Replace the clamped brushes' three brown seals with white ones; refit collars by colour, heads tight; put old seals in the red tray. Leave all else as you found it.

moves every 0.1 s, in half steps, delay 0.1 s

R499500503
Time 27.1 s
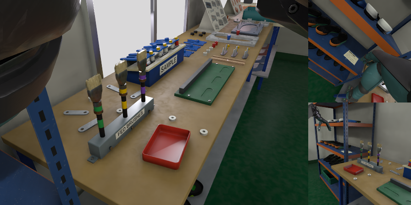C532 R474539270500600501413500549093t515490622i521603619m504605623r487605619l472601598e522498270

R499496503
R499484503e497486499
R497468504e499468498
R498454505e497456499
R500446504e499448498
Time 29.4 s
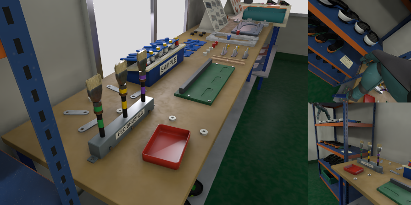C532 R474510270500600501413500549093t515490622i522603619m504605623r487597621l472598600e522469270

Rm502500500r503437465l508440486
Rr504456462l508448469
Rr503482470l506472471
Rl503493484
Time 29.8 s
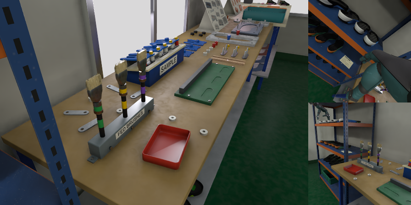C532 R474510270500600501413500549093t515490622i523603619m506605623r490534588l479537583e522469270

Rl502499496
R502500512t500503500i500498501m500497500r500499497l502499496
R509506529t500507500i500494502m500493500
R516512550t500510500i500492503m500490500
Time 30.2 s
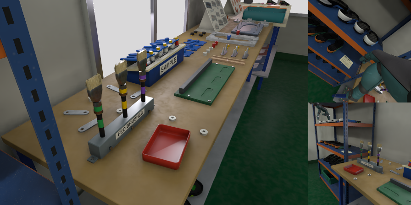C532 R475510272500600501413500549093t515493622i523601620m506602623r491531579l481533572e523469272

R524518573t500511500i500490503m500489500r500500499
R531522590t500511500i500490502m500489500
R534524600t500511500i500489501m500489500
R534524604t500510500i500489501m500489500
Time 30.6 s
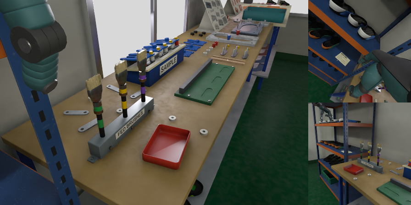C532 R480514286500600500413500549070t515505622i523590623m506590623r491531579l482532571e528473282

R535524606t500508500i500489500m500489500
R531524606t500506500i500495500m500495500
R527526608t500505500i500497500m500495500
R524526610t500502500m500499500
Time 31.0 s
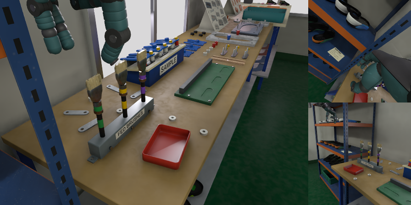C532 R488520311500600500413500549048t515516622i523579623m506579623r491531578l482532571e537479305

R521524609t500505499i500493500m500492499r500499498l501500498
R517522609t500497500i501500500m500499500r500500499l501500500
R515522610500502500500t500499500i500499500
R513522611t500502500i500498500m500499500
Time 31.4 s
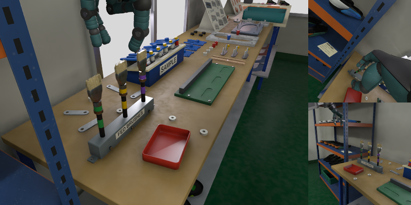C532 R492525333500600500413500549045t515516622i524577623m506575623r491531578l482532570e542484323

R511522612t501519496i499489499m500491498r500499497l501500498
R509522612t500502500i500501500m500501500r499500500l501500500
R509522612i500503500r500500501
R507522613r500500501
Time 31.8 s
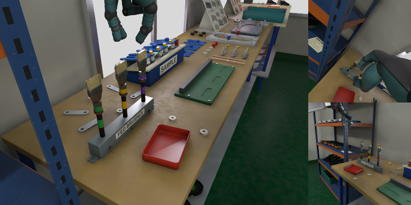C532 R494529353500600500413500549032t516525621i523572623m506572622r491531577l482532570e544487337

R506520611i500502500
R504522612
R504522612
R504522612
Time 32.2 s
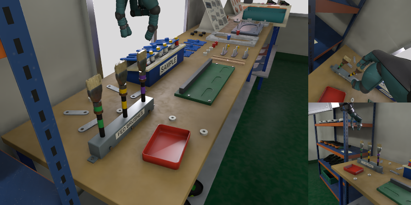C532 R496534376500600500413500549042t515519622i523576623m506576623r491531578l482532570e544490356

R504522612
R504522612
R504522612
R504524607
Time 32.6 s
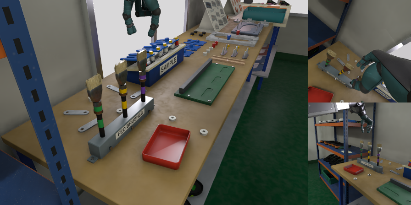C532 R497539401500600500413500549042t515519622i523576623m506576623r491531578l482532570e544495379

R504526603
R502526590
R502526574
R501526552
